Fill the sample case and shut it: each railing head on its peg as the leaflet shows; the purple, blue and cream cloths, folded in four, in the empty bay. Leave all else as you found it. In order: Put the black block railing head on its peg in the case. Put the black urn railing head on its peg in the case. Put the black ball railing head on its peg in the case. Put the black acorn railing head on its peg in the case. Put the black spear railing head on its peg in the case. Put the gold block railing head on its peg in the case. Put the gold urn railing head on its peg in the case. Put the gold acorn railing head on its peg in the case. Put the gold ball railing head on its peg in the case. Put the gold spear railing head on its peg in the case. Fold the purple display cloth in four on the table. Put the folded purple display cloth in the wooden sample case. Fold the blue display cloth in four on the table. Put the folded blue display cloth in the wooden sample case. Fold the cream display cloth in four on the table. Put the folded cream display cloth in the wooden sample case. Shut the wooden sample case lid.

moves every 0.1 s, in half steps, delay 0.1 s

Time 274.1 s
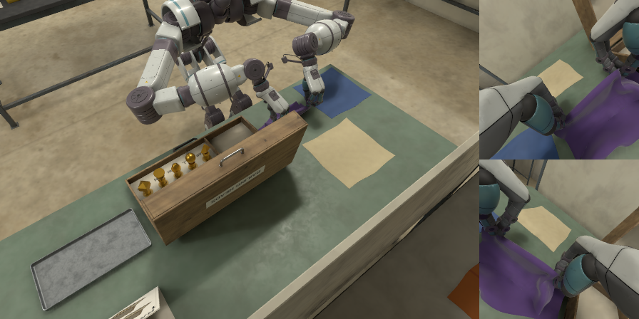C553 R533747486500600500569500428000t523549652i531568654m506567653e403712481 L573746513500600500454500589000t520453654i529442653m505440654e623722630

R518528473 L519530475
R518526473 L519528475
R517524476e510504500 L517522476
R515520478 L515518476
R514514480 L514514480
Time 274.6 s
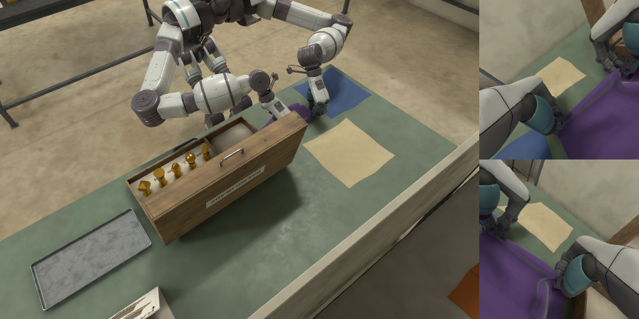C553 R538755479500600500570500428000t523549652i531568654m506567653e406716481 L578754506500600500453500589000t520453654i529442653m505440654e621726628

R511512485 L511512485
R507506488 L508506490
R506504492 L506504492
hold
hold
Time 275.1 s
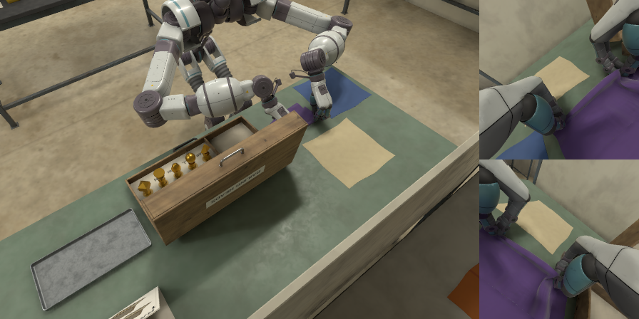C553 R541757475500600500569500428000t523549652i531568654m506567653e408717481 L581757502500600500454500589000t520453654i529442653m505440654e621727627

R500500498 L500502500
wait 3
Lt504476491i500508497m501506497
Lt502492496i501497500m501494499
Lt501510500i501481502m501485500
Lt501515500i500477501m501481500
Lt502517501i500477500m500485500
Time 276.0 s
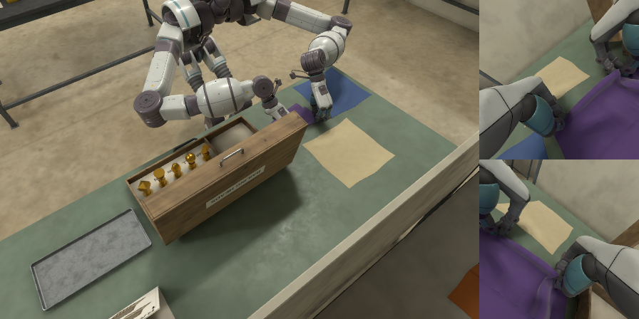C553 R541758475500600500569500428000t523549652i531568654m506567653e408717481 L581757502500600500453500589003t521455653i530434655m506430654e621727627

Lt501510500m500489500
Lt500503500i500495500
hold
hold
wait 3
L500496500
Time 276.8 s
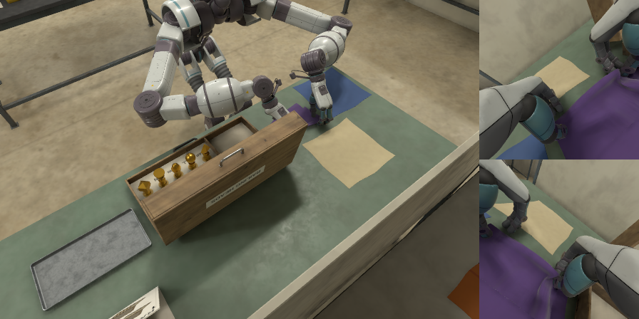C553 R541758474500600500569500428000t523549652i531568654m506567653e408717481 L581757502500600500453500589032t521468653i530416655m506416654e621727627

L500490500
L499482502
L497474507498500500500e505482503
L494476518495500497500
L489484533490500494500
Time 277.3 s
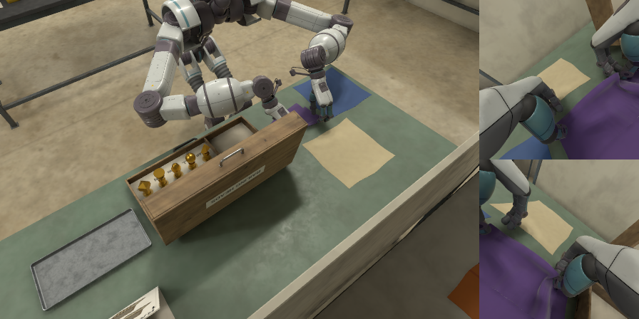C553 R541758474500600500569500428000t523549652i531568654m506567653e408717481 L581753503501600499453501588032t521468653i530416655m506416654e621725627

L485496542487500495500
L486500544487500495500
L485502542488500494500
L486502538488500494500
L489504531490500494500e509502537
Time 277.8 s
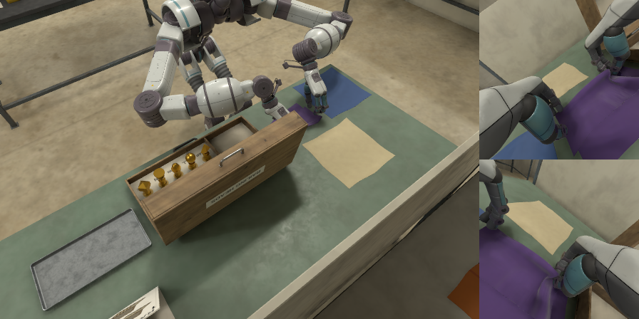C553 R541758475500600500569500428000t523549652i531568654m506567653e408717481 L577751514506599487454514588032t521468653i530416655m506416654e623727638

L490510529493500496500
L492514520495500497500
L496518511498500499500
L497518505
L499518502
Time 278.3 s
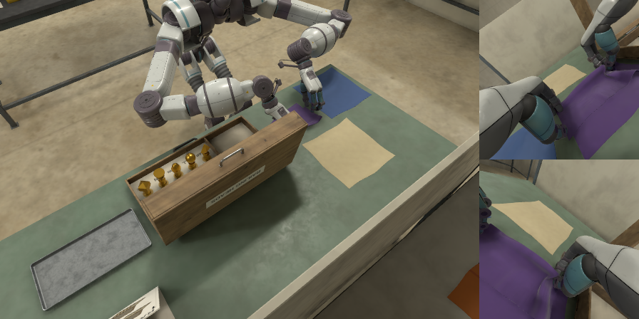C553 R541757475500600500569500428000t523549652i531568654m506567653e408717481 L575755519510598482454521586032t521468653i530416655m506416654e624728645

L500516500
L500512500
L500506500
hold
Lt500501500
hold
Lt500502500
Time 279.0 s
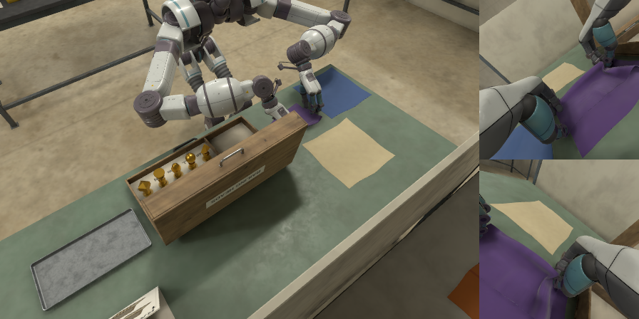C553 R541757475500600500569500428000t523549652i531568654m506567653e408717481 L575757519510598482454520587031t521467653i530416655m506416654e624730646

L500504500
L499504502
L495504505
L494504508t501502501
L493504512t501503501
L491504514
L489504515t500504501
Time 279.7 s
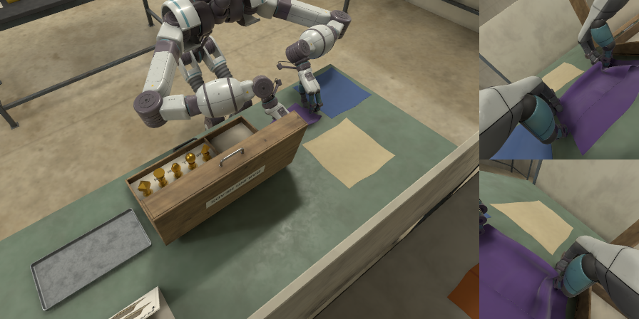C553 R541758475500600500569500428000t523549652i531568654m506567653e408717481 L574757521510598482454521586030t522466653i530416655m506416654e624730646

L489504515t500504501
L489504515t500505501
L489504515e502496508
L489504515e502496508
L489504515e501500506
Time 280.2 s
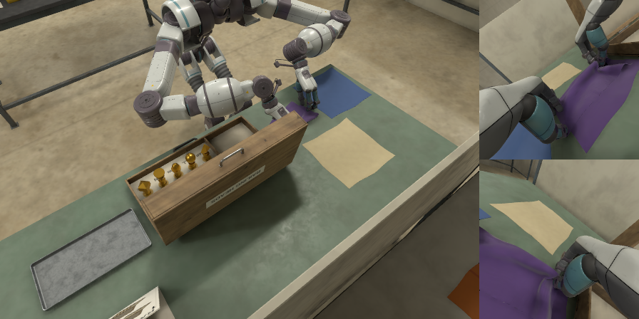C553 R541757475500600500569500428000t523549652i531568654m506567653e408717481 L571757525510598482454521586031t522467653i530416655m506416654e624730648

L489504515t499505501e501502506
R500500500 L491504512
L494504510
L496506507
hold
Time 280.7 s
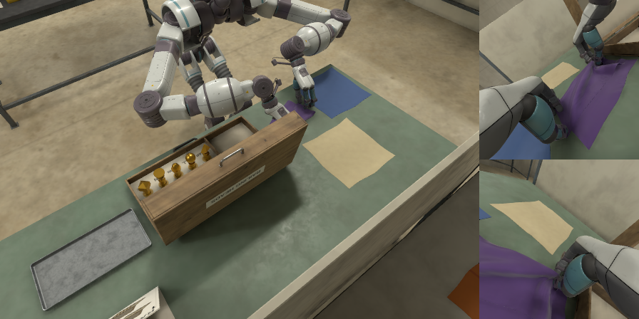C553 R541757475500600500569500428000t523549652i531568654m506567653e408717481 L569757528510598482454521586032t522468654i530416655m506416654e624730649

hold
L498504500
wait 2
Rt501518493i498487495m500497498
Rt500505498i499498498m500504500
Rt499490501i499511500m500513501
Rt499484502i500515501m500515502
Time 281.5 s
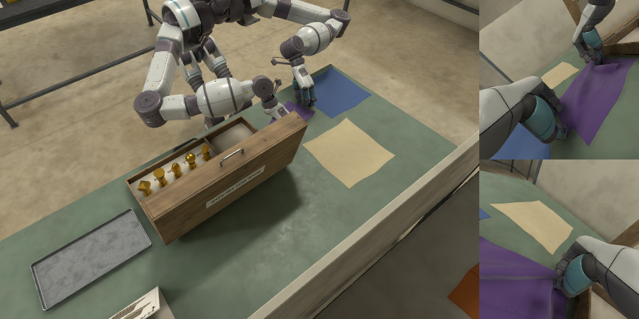C553 R541757475500600500569500428000t522549652i530569654m506570653e408717481 L568757528510598482454521586032t521468654i530416655m506416654e624730649

Rt499482502i500516501m500513501 Lt500505500
Rt499490501i500508501m500506501
Rt500497500i500502500m500501500
Ri500499500
Lt500503501
R501500498
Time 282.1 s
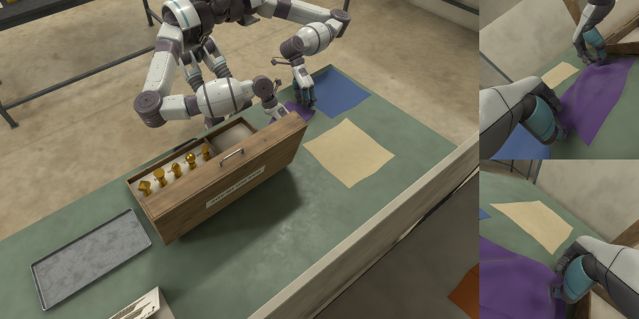C553 R541757475500600500569500428031t521532653i530584655m506584655e408717481 L568757528510598482454521587033t521469653i530416655m506416654e624730649

R503500497
R503500495 Lt500503500
R504500493
R504500493 Lt500502500
R506502492
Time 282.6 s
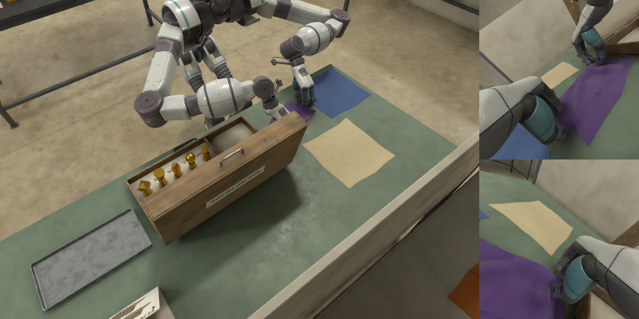C553 R542757473500600500569500428031t521532653i530584655m506583655e408717481 L568757528510598482454521587033t521469653i530416655m506416654e624730649

R506502492
R504500493
R503500493
R503500495
Lt500501501
